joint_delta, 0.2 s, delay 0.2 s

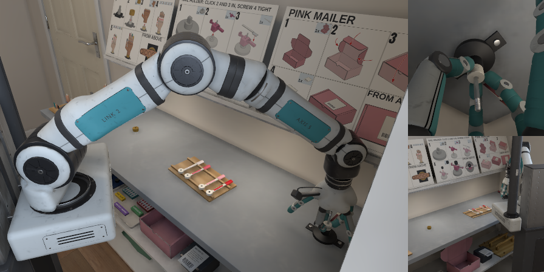R joints 15 49 75 4 52 -39, 709 -161 47, 8 3 -100, 93 37 8, 21, tips 0 -17 146, 95 -31 143, 11 15 147, -12 16 146, -91 -30 145. Torso joints 607. Base. Camera 203 -615 654, 27 82 -50, 95 -31 1

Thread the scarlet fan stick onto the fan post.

R500498500500502500509t500494500i509497494m503504500r498503500l486496492 B500500500
